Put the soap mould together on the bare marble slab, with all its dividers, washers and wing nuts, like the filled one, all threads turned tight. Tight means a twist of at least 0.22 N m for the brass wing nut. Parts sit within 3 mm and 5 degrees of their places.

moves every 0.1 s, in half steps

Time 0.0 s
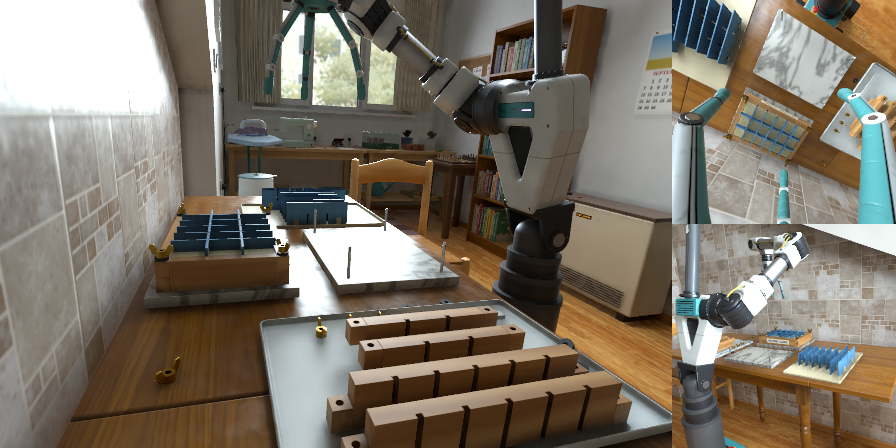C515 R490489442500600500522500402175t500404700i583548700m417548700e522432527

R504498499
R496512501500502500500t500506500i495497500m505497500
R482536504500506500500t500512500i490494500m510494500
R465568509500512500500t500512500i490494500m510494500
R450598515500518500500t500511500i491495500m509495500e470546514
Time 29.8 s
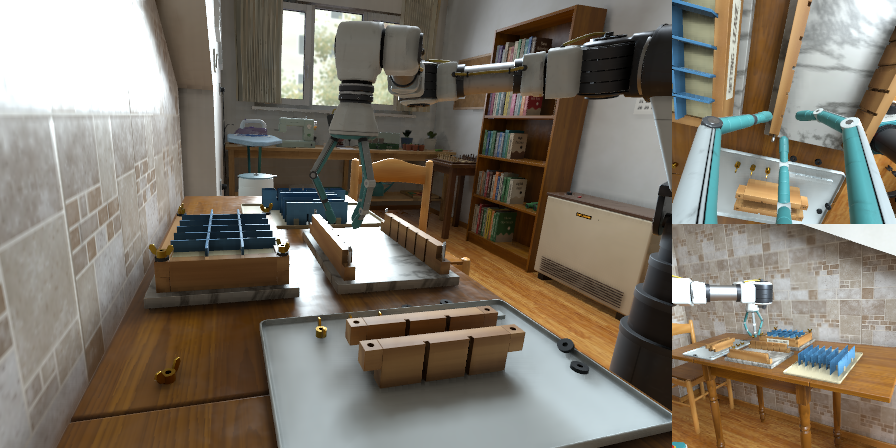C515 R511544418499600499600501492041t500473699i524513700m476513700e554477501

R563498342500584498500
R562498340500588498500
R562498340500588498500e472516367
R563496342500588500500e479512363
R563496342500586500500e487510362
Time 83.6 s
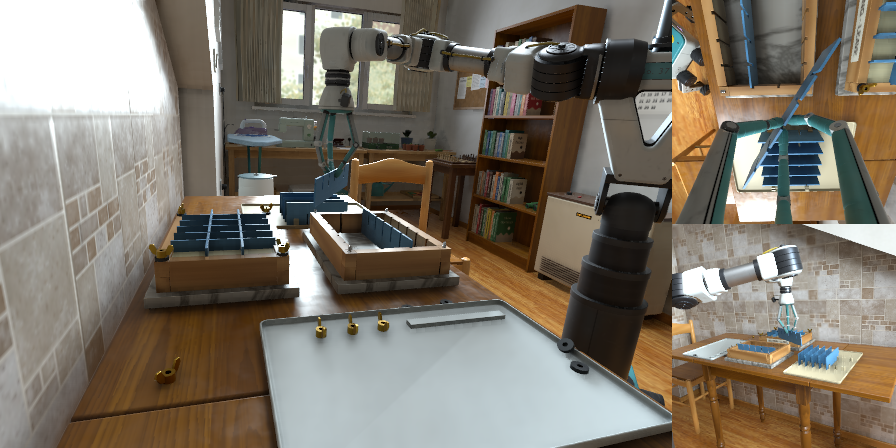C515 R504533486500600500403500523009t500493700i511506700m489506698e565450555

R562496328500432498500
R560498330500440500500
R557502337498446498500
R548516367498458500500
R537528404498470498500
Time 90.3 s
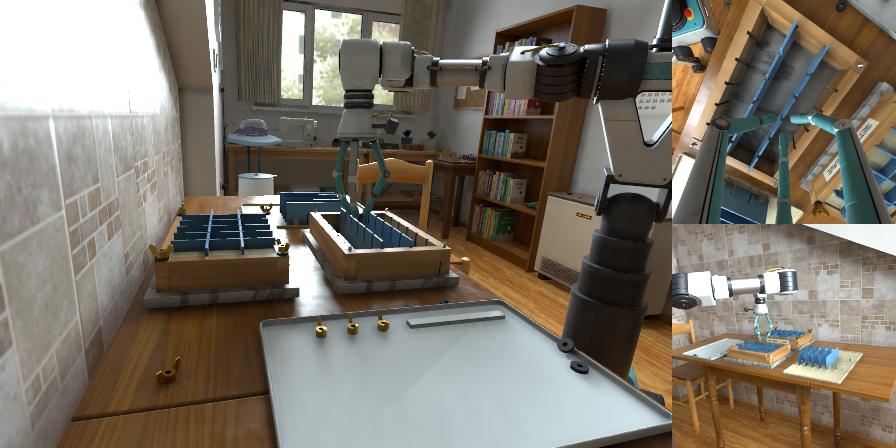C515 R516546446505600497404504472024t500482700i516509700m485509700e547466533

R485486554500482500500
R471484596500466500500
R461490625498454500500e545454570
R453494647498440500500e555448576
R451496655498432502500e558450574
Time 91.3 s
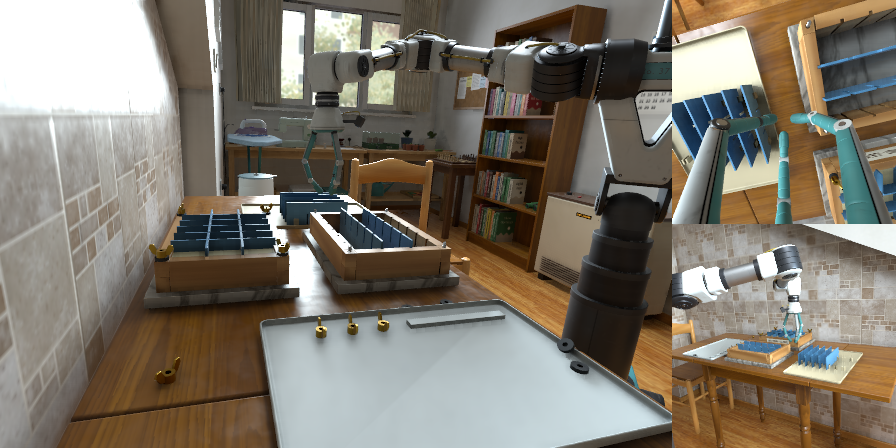C515 R498544499504600499457501410024t500482700i516509700m485509700e565449555

R450496660499418504500e535492531
R450496660499420504500e528502527
R452496659501424506500
R453498657501432506500
R457506646501440506500
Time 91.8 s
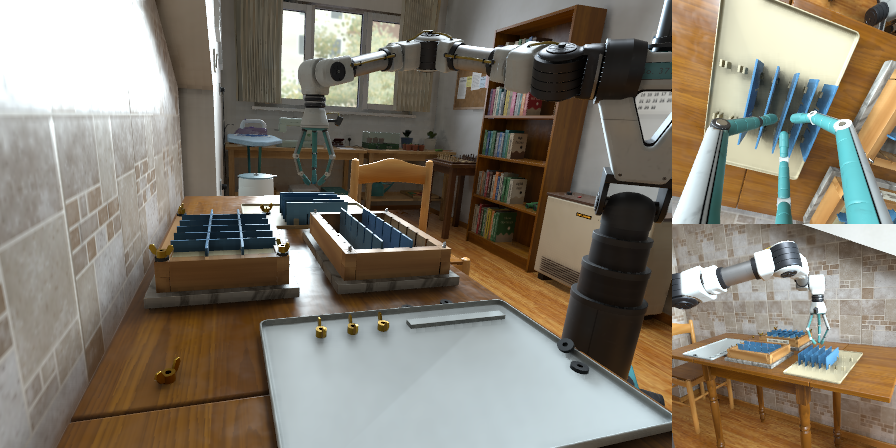C515 R489544529502600500504500400024t500482700i516509700m485509700e572448561

R465522616501456504500
R478536578500470502500
R488532541502484502500
R497518517502492502500
hold
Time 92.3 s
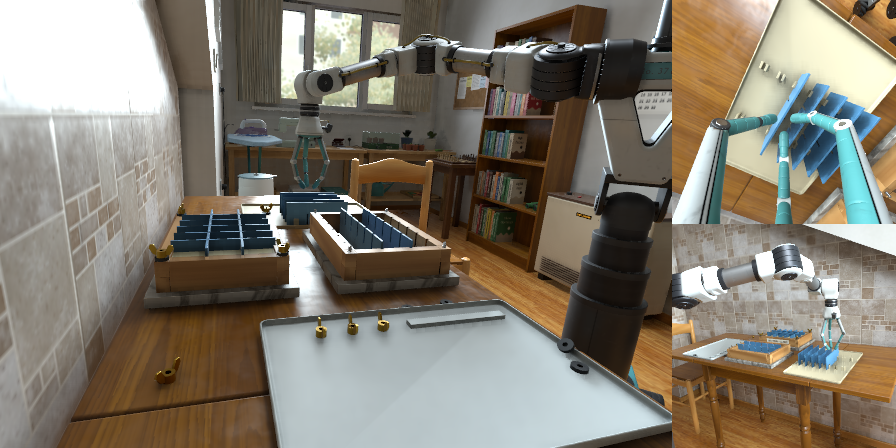C515 R484550545501600500525500403024t500482700i516509700m485509700e572450562

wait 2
R502496500
hold
R502502502m499500500
R502512502498500500500
R502522502
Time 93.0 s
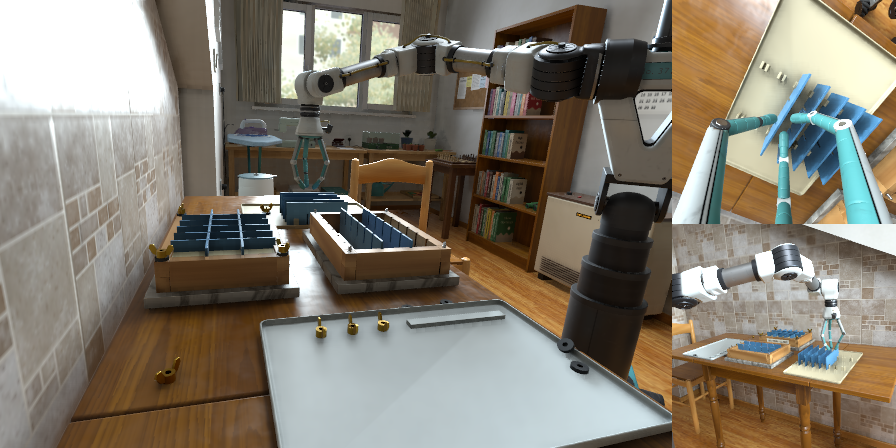C515 R484550545500600501526500403024t500482700i516509700m484509700e572450562

R502528500
R502530500
R502526500
R502520500
hold
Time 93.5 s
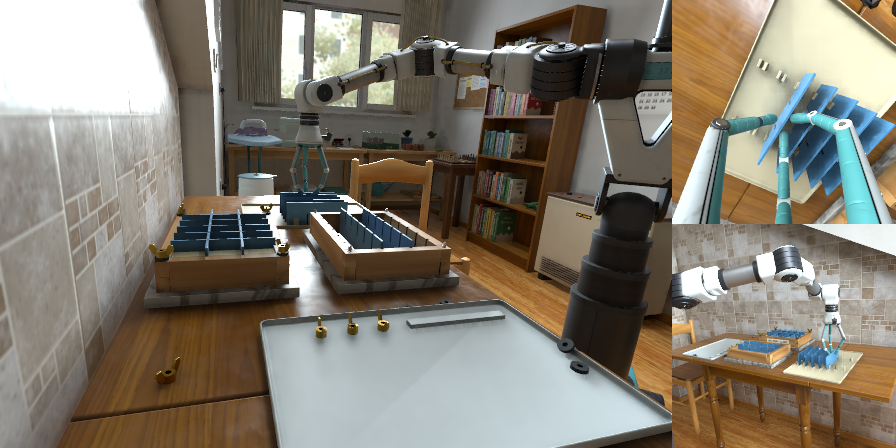C515 R484556545500600500526500403024t500482700i516509700m484509700e570451561

hold
hold
hold
Rt500512500i493497500m507496500
hold
Rm506497500
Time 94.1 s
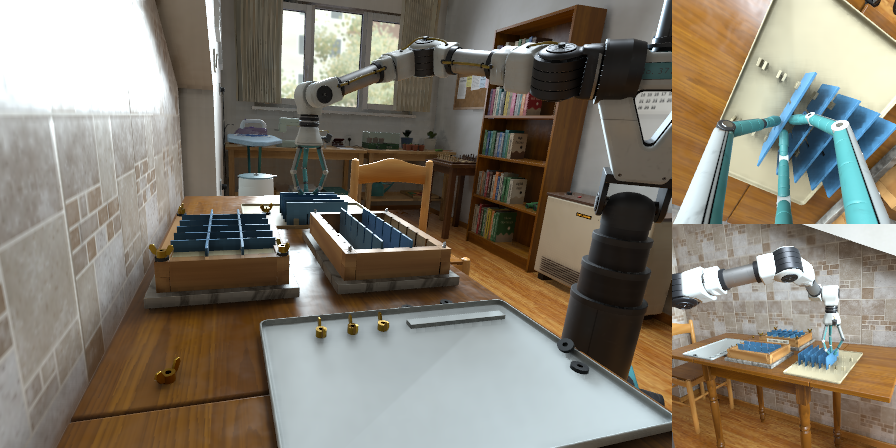C515 R483557545500600500526500403011t500491700i511507700m488506700e570452561

hold
Rt500504498i499498499m503498499
Rt500505498i499497499m504497499
Rt500507497i498496498m505496498
Rt500507497i498495498m505495498
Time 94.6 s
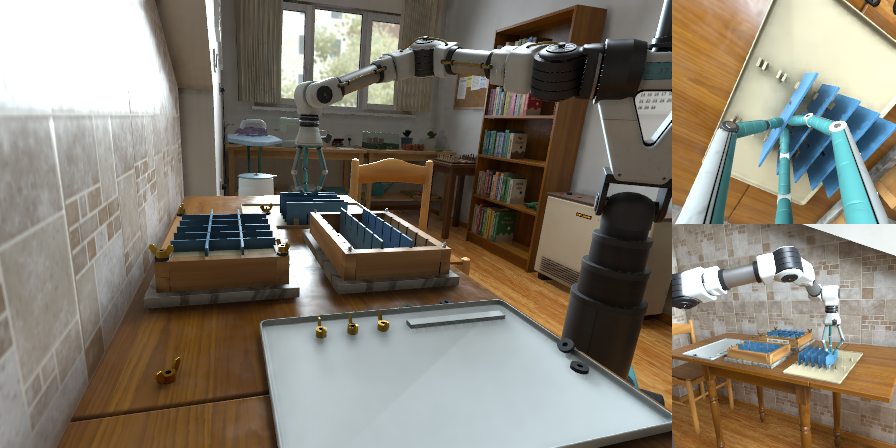C515 R483557545500600500526500403007t500493700i510506700m491506700e570452561

Rt500508497i497494497m504494497
Ri497493498m503493498
hold
hold
R504464501
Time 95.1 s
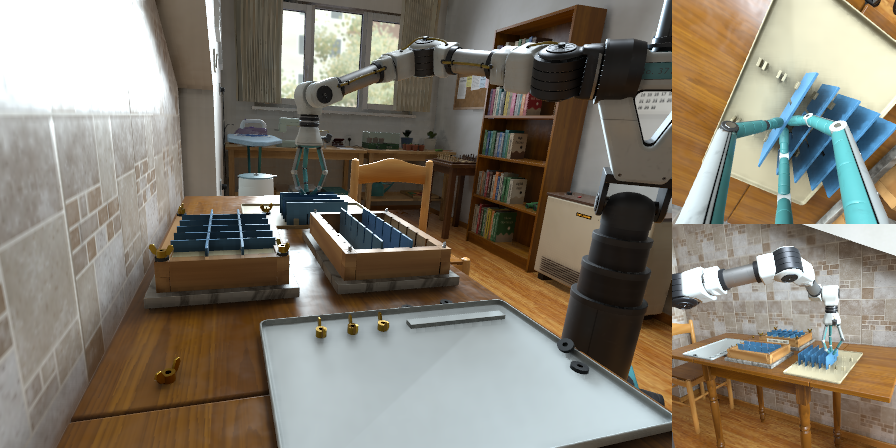C515 R483557545500600500526500403006t500493699i510506699m491506699e570452561

R504426499
R507378492
R513356477e521482512
R531376434e518480508
R548416388e511486504
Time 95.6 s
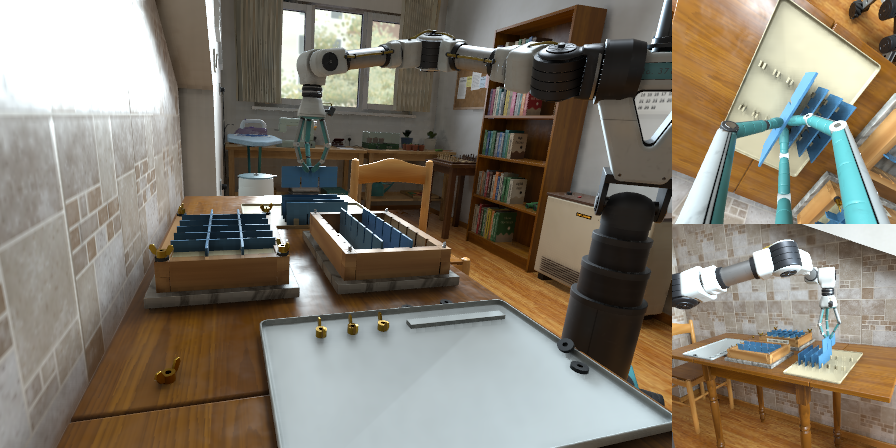C515 R486535540500600500526500403006t500493699i510505699m491506699e575447563

R563458352
R569482332
R570492328
R572496327
R572498327
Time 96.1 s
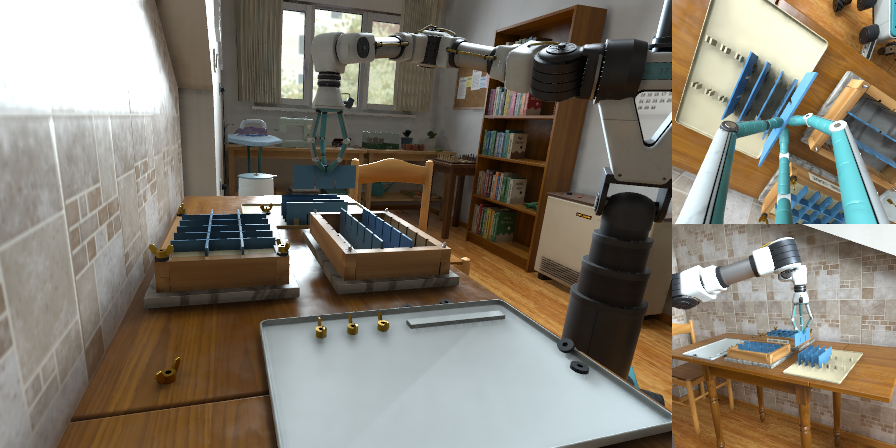C515 R499532506500600500526501403006t500493699i510505699m491506699e573445562

R572498327e447530460
R572498327e439540454
R571496325
R572496327
R572498327
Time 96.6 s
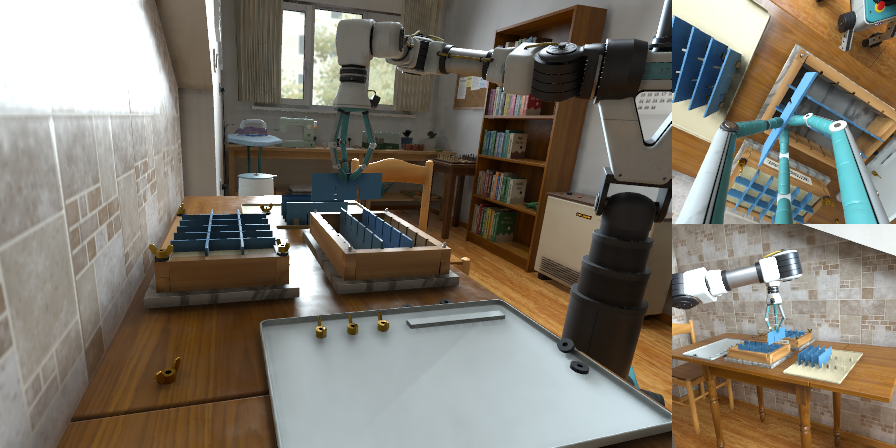C515 R512532471500600500526500403006t500493699i510505699m491506699e561452552

R572498327
R572498327
R570496330
R570498338
R557508365
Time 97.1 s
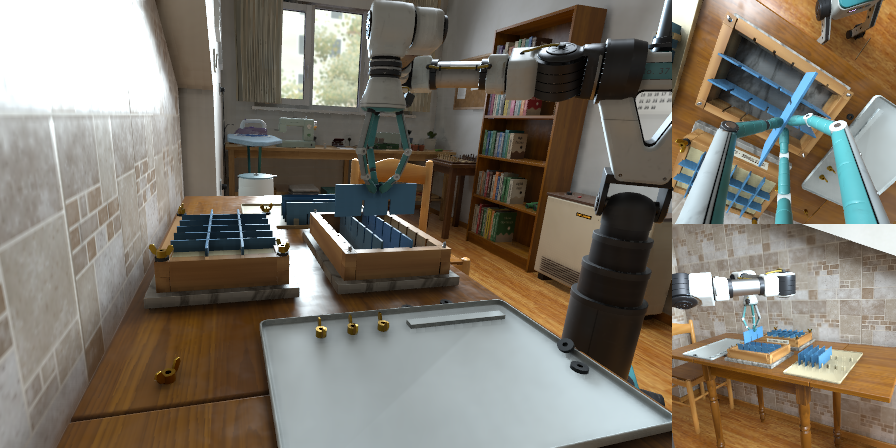C515 R525532436500600500526500403006t500493699i510505699m491506699e545468528

R546518398
R528518441
hold
hold
hold
R502498500
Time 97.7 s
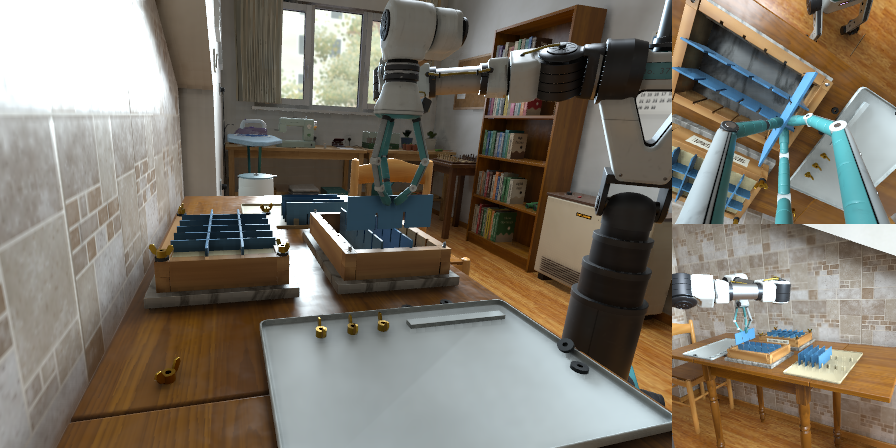C515 R530535425500600500526500403006t500493699i510505699m491506699e540476516

hold
R502502500498500502500
R500508502498502502500
R501514504
R501518504498502500500
R501520504
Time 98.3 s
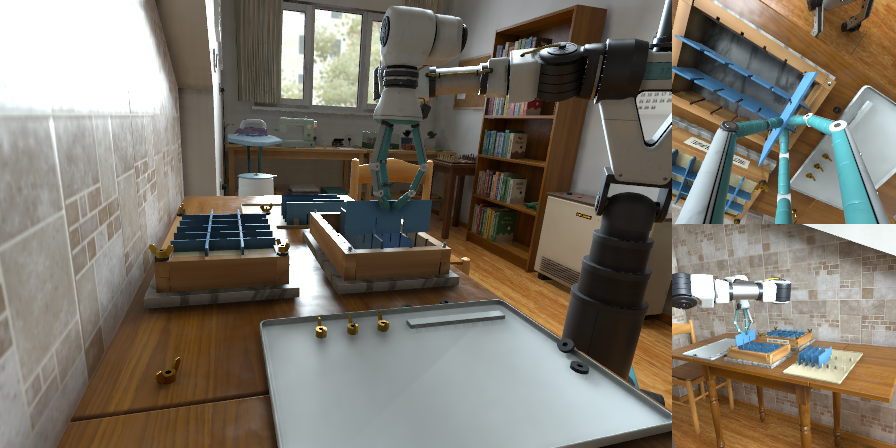C515 R529538426499600499525499403006t500493699i510505699m491506699e541476517

R502518502
R502518502
R502518500
R502516500
hold
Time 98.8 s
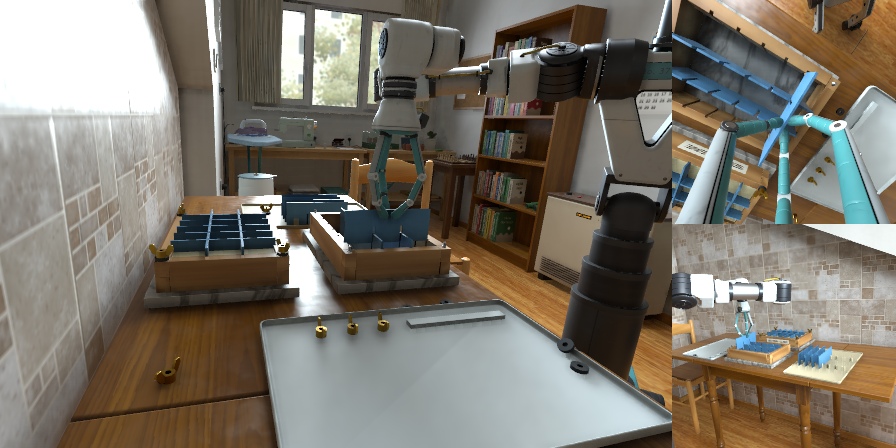C515 R529542426499600499525499403006t500493699i510505699m491506699e541476518

hold
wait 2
R504502501
R505506503
R505510503
R502512502
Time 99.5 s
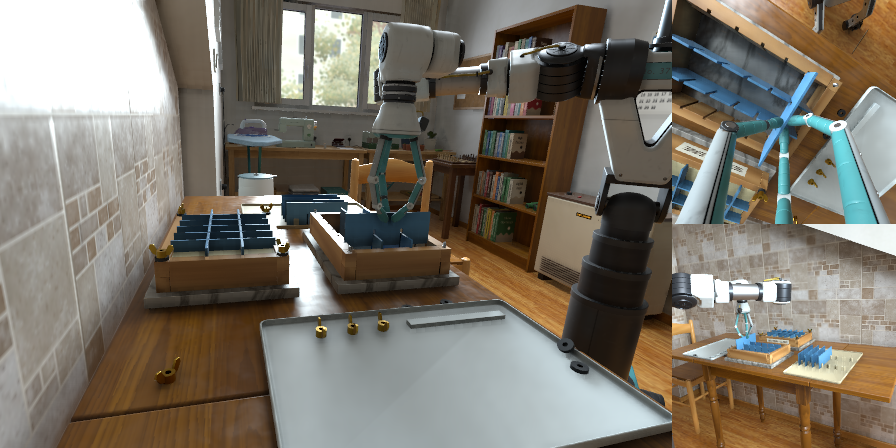C515 R529543426499600499525499403006t500493699i510505699m491506699e541477518

R502514500
R502516500
hold
hold
hold
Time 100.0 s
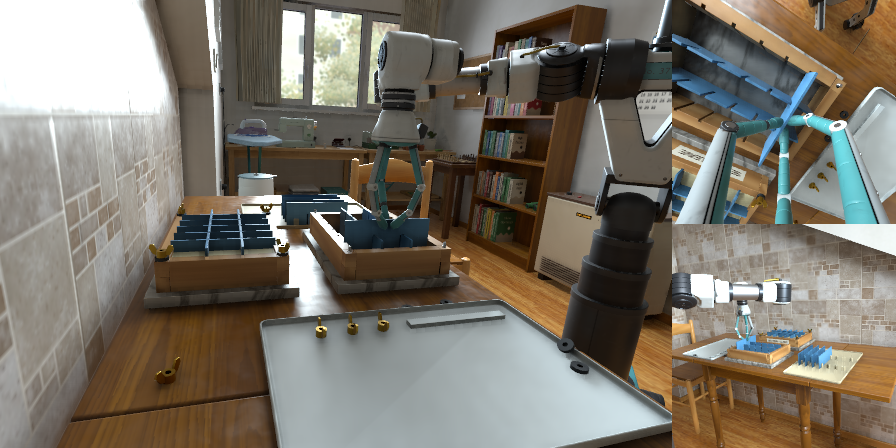C515 R529546426499600499525499403006t500493699i510505699m491506699e541477518

hold
R504512501500500502500
R504526501
R504536501502500502500
R502532500
R502522502
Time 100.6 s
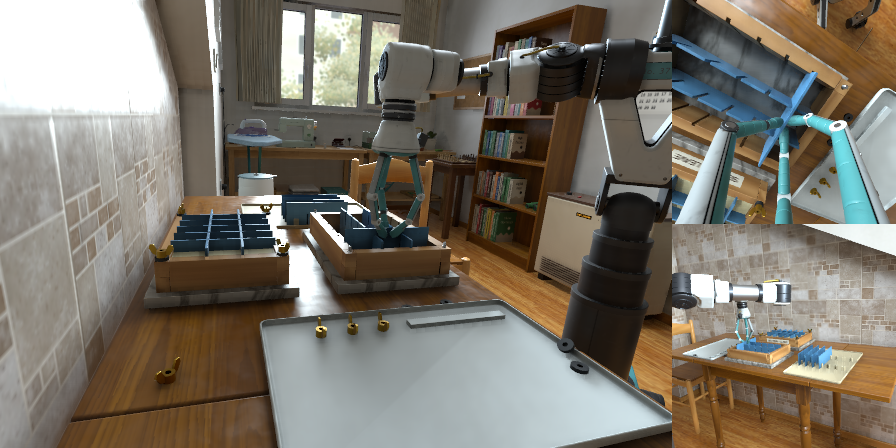C515 R529551426499600499525500403006t500493699i510505699m491506699e541479518

R502512502
hold
hold
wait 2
Rt500501500i500500501m499500500
Rt500499500i500499500m500499500
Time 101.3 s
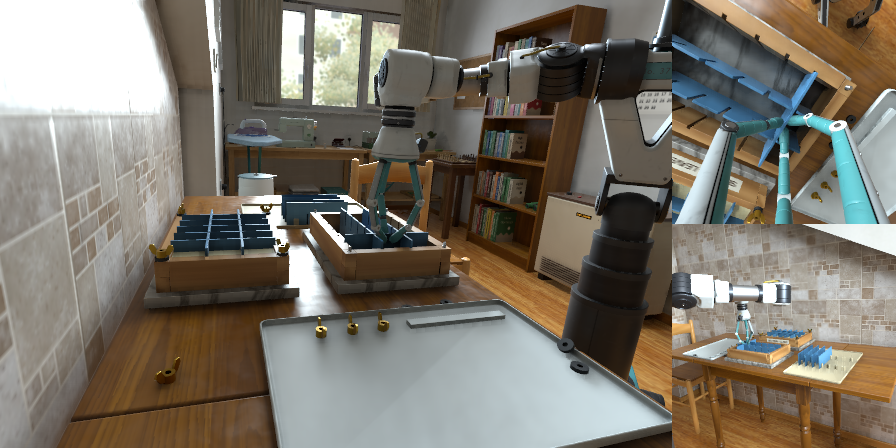C515 R529553426499600500525500403007t500493699i510506699m491506699e541479518

Ri501500500m499500500
Rt500499500i502500500m499500500
Rt500498500i503501500m498501500
Rt500497500m497501500
Rt500497500i504501500m495501500
R502498500m495501500
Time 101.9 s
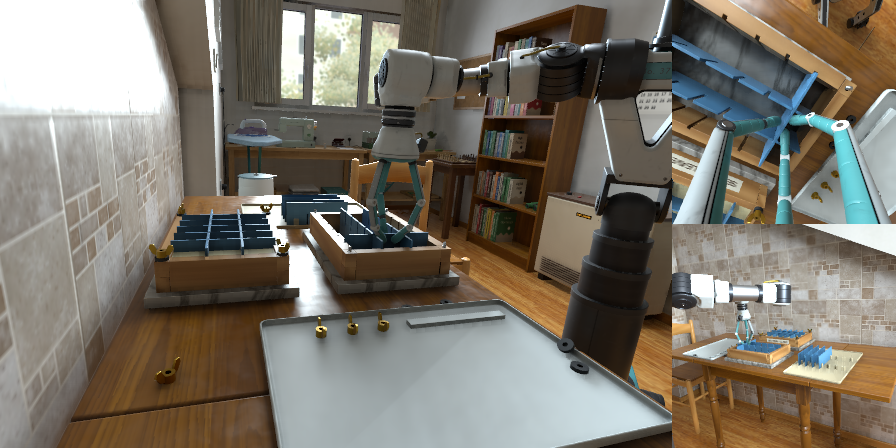C515 R529553426499600500525500403014t500488700i512508699m489508699e541479518

Ri504501499m495501500
Rm495501501
Ri504501500m494501501
Ri504501501
Rm493501501
R504498497m493502502
R503492495i504501502
R503482495m493502503
R504468497i504501502m493502503
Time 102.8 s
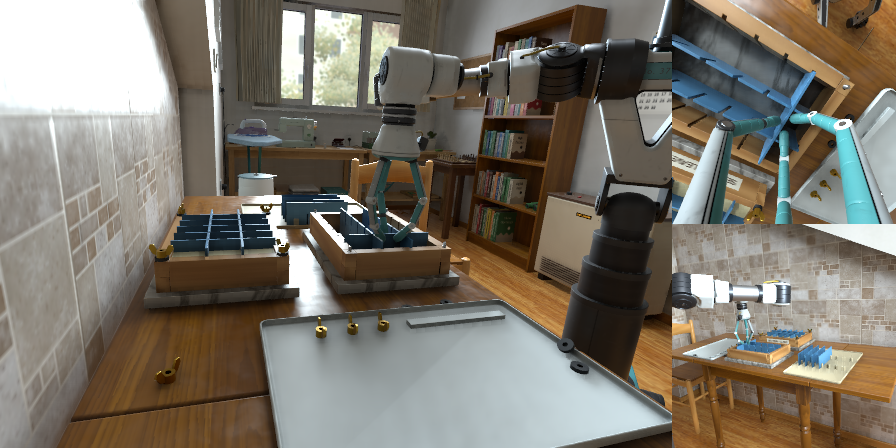C515 R529552426499600500525500403017t500488700i515509699m486508699e541479517

R502452500m494502502
R502450502i498499500
Rt500497500i496498499m503499499
Rm506498499
hold
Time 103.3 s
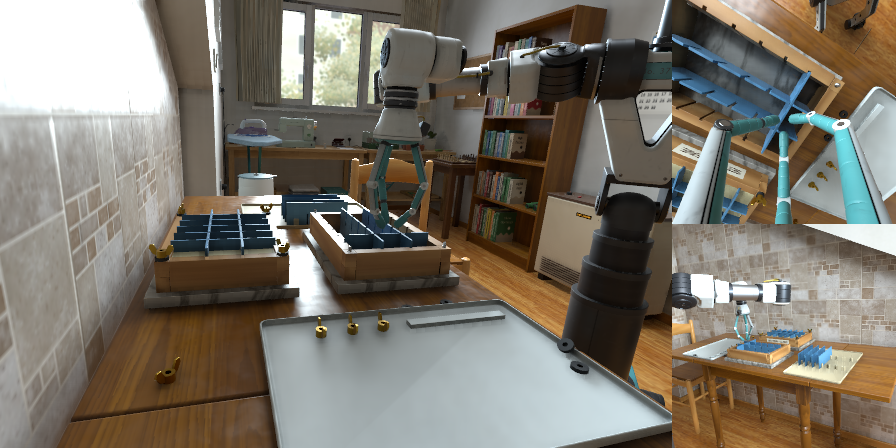C515 R529546426499600500525500403019t500485700i514507699m485509700e541478517

R502496500i499500500m503498499
Rm501499499
R501496504
R493492526
R481488555
R467488595
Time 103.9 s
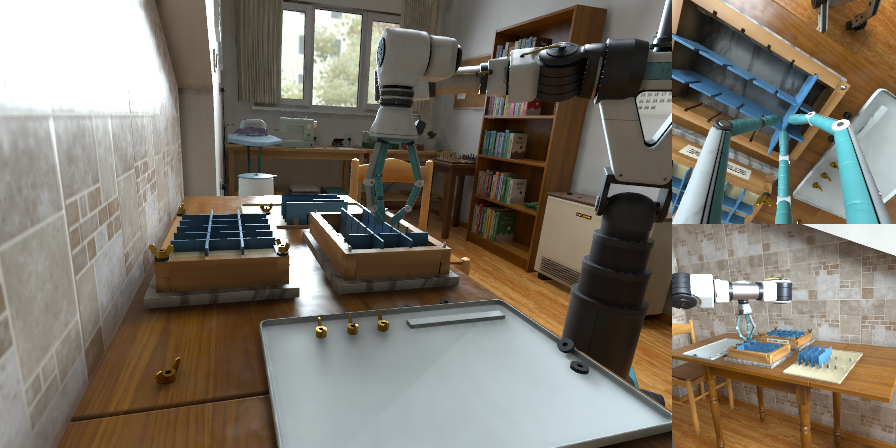C515 R527545430499600500525500403017t500485700i513507699m487507699e542476520

R455492624
R447496644e552410612
R440496654e562412608
R441496656
R439496658
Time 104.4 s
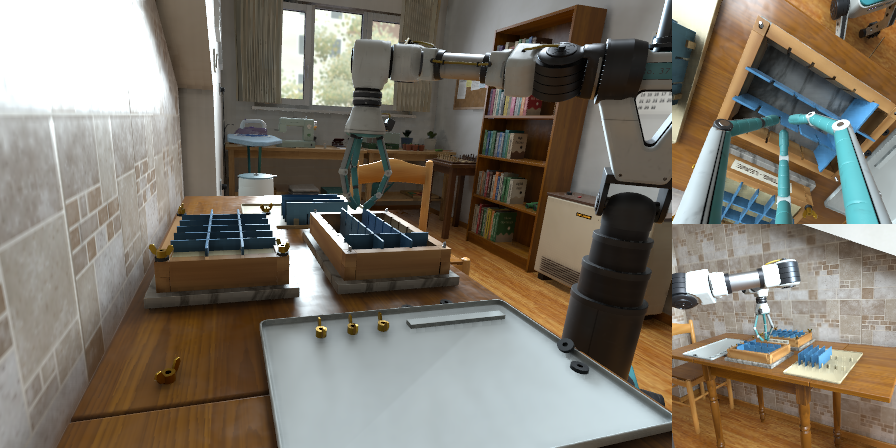C515 R517544456499600500525500403017t500485700i513507699m487507699e552459542

R439496658
R439496658
R439496658
R441496658502498500500e550466545
R441496658
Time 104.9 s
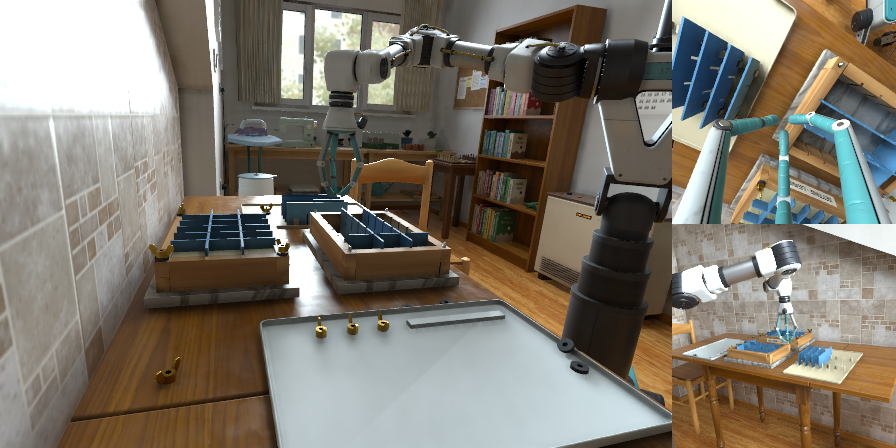C515 R505544488499600499525500403017t500485700i513507699m487507699e566446555

R441496656
R439496658
R441498658
R442500653
R447506644
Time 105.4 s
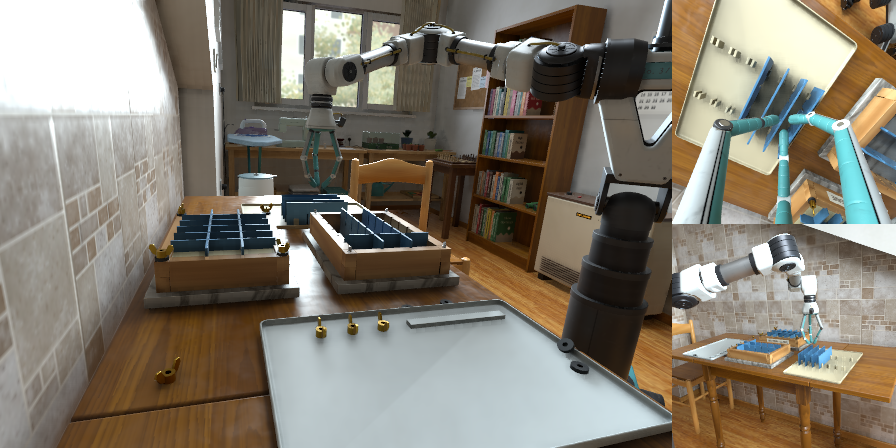C515 R491545523500600499526500403017t500485700i513507699m487507699e573443560

R458520613
R471534578
R486532542
hold
hold
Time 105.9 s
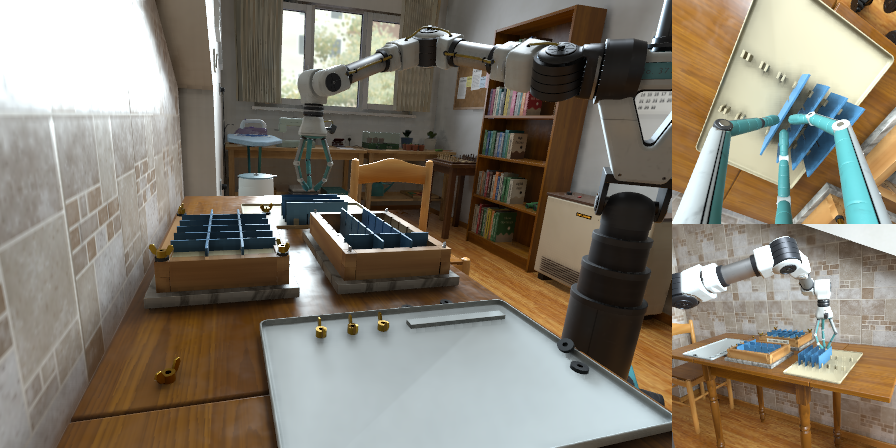C515 R486550536500600500526500403017t500485700i513507699m487507699e572445560

hold
R502496500500500500500
hold
hold
hold
hold
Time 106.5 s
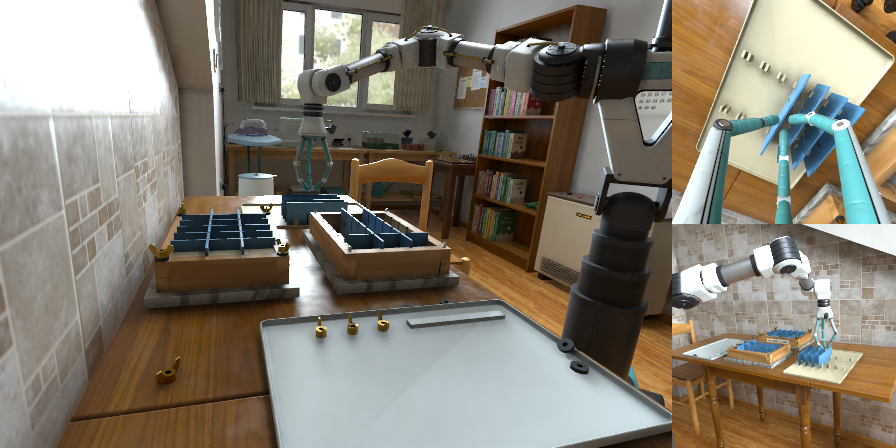C515 R486550536500600500526500403017t500485700i513507699m487507699e572445560

R502508500t500497500i502502500m498501500
R502518500500498500500t500496500i503502500m497502500
R502528500
R502530500
R504528499
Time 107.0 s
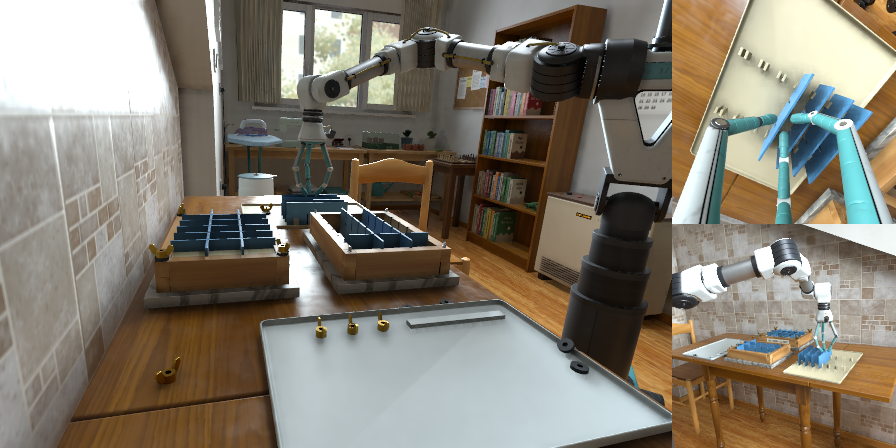C515 R486555536500600500526500404024t500481700i516509699m484509699e570446559

R504524499
hold
R502506500
hold
hold
hold
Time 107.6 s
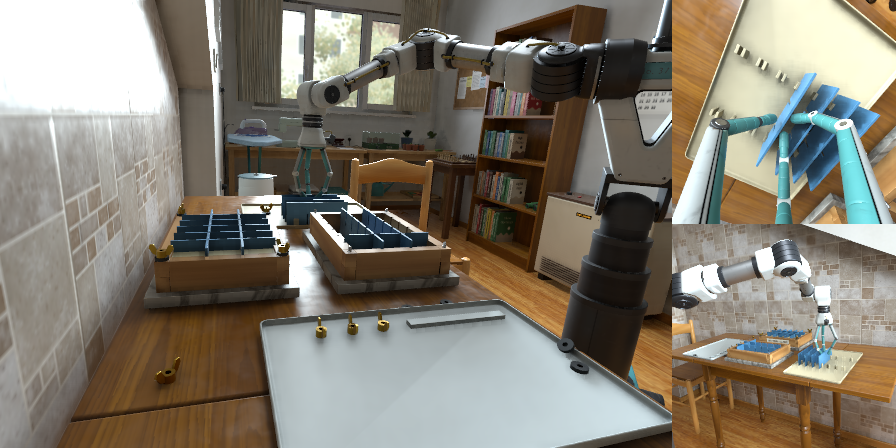C515 R486557536500600500526500404024t500481700i516509699m484509699e569447559

Rt500512500i493496500m506496500
hold
hold
Rt500503500i498499500m502499500
Rt500505499i498498500m503498500
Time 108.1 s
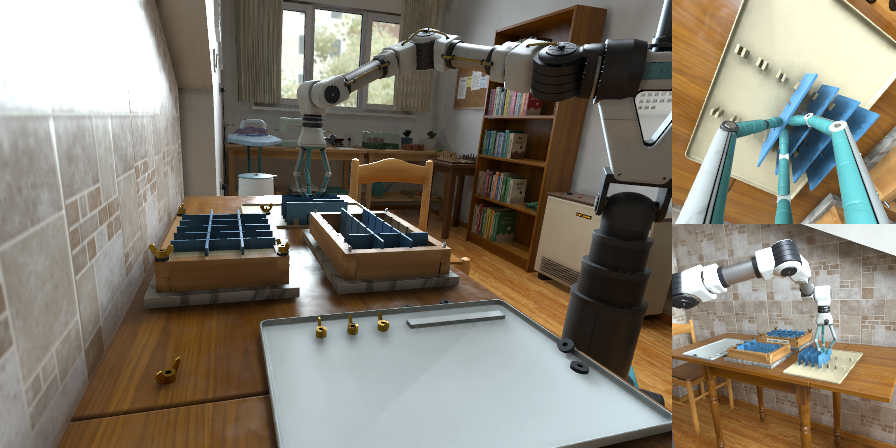C515 R486557536500600500526500404009t500492700i510506700m489506700e569447559

Rt500506498m504498499
Rt500507497i497496499m505497499
Rt500508497i496495498m506496499
Rt500508497i496494498m505494499
Ri496493497m504493498
hold
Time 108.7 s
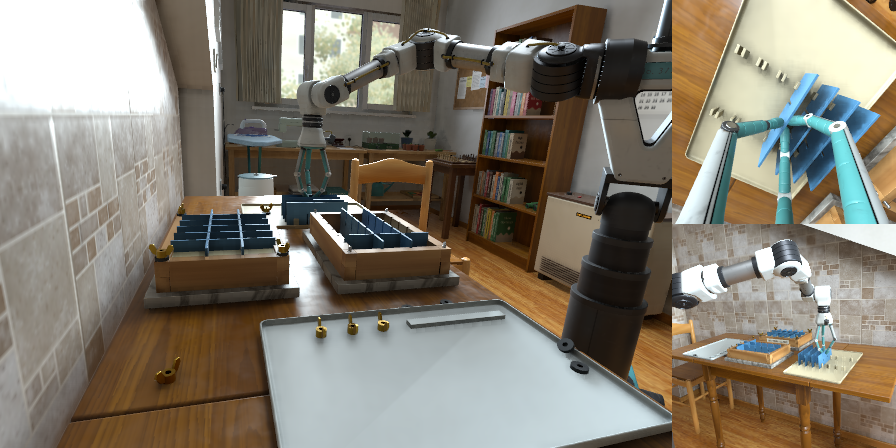C515 R486557536500600500526500404006t500494699i510506700m492506700e569447559

hold
R504466501
R504430499e510498508
R505384497
R511360483
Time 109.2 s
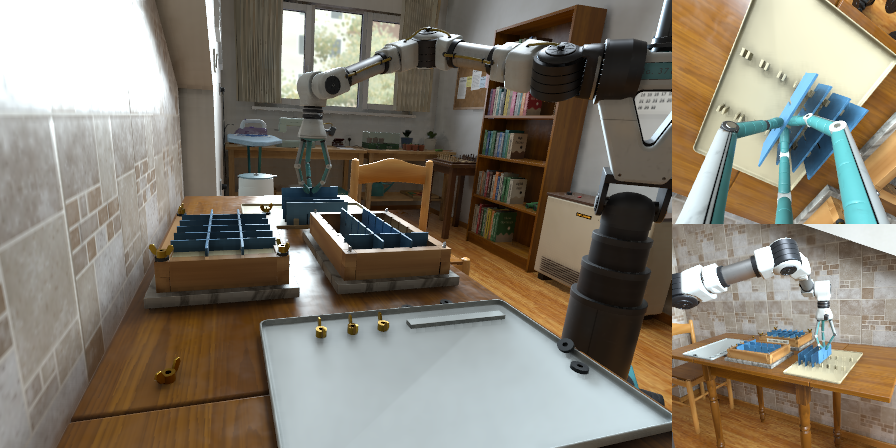C515 R486549536500600500527500404006t500493700i509506699m492506700e572445560

R527376443
R548412396
R562454358
R569478342
R572490338
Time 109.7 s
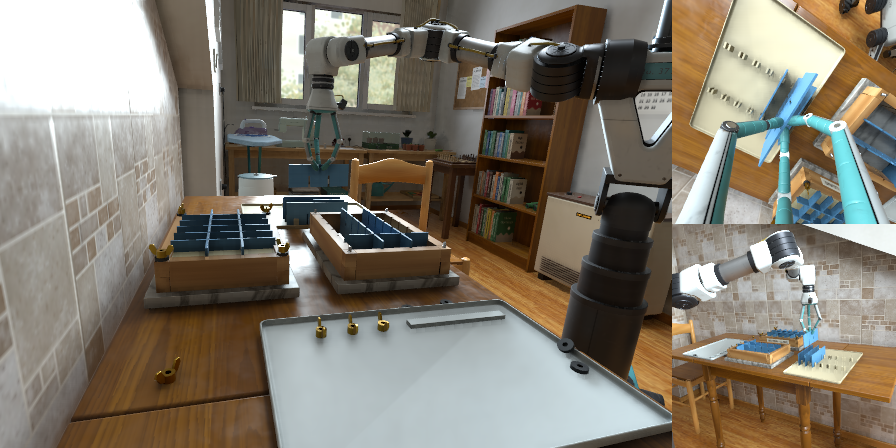C515 R494532516499600500527501404006t500493700i509506699m492506700e575440561

R574496335500500498500
R573498333e449530464
R573498333e440540456
R573498333e434550451
R574498335
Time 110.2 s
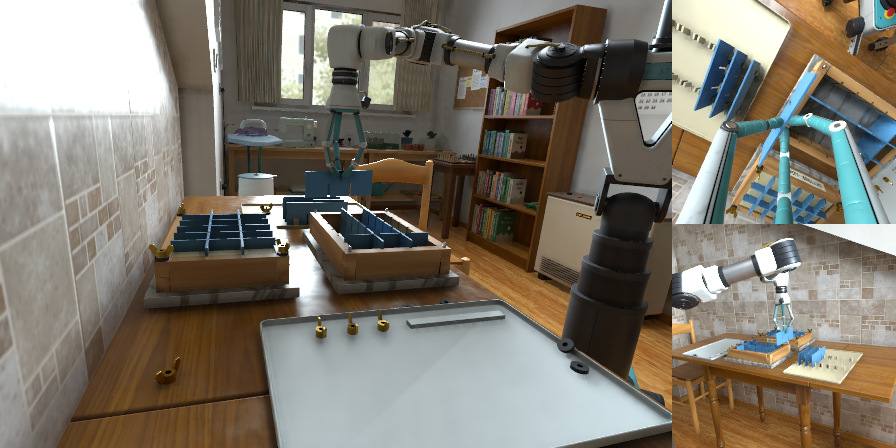C515 R508532482500600501526501404006t500493700i509506699m492506700e565445554

R574498335500500500500
R574498335
R572498338
R570500346
R559510371
